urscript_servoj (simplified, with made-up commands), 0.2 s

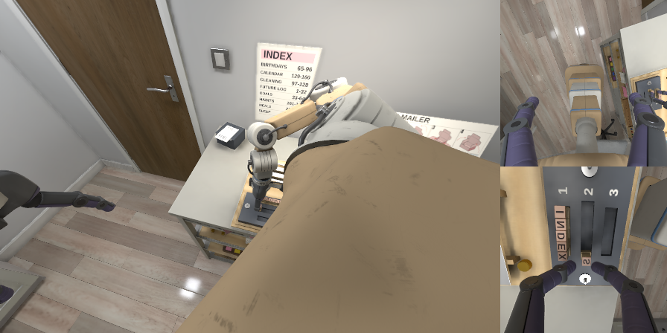R joints 27 71 -62 125 -70 -32 28, 191 -382 80, 0 2 -100, -25 97 2, 21, tips 0 -19 146, 0 19 146. L joints 132 -12 -108 80 -70 45 -87, 347 -2 409, 0 0 -100, 0 -100 0, 126, tips 0 75 146, 0 -74 147. Torso joints 652. Base. Head -60 50. Camera 53 -70 697, 32 -56 -77, -87 -50 0
right: servoj([0.4631, 1.2415, -1.0789, 2.1755, -1.2226, -0.5640, 0.4868])
right: rq_move(213)
right: set_thumb([0.000, -0.019, 0.146])
right: set_index([0.000, 0.019, 0.146])
left: servoj([2.2954, -0.2102, -1.8899, 1.3881, -1.2219, 0.7779, -1.5194])
left: rq_move(0)
left: set_thumb([0.000, 0.075, 0.146])
left: set_index([0.000, -0.074, 0.147])
set_torso([0.652])
set_base([0.000, 0.000, 0.0000])
set_head([-1.0471, 0.8710])

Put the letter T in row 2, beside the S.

right: servoj([0.4544, 1.3190, -1.0416, 2.1123, -1.1640, -0.4732, 0.5712])
left: servoj([2.2954, -0.2115, -1.8901, 1.3867, -1.2219, 0.7784, -1.5194])
set_base([0.000, 0.000, 0.0002])
set_head([-1.0453, 0.8710])
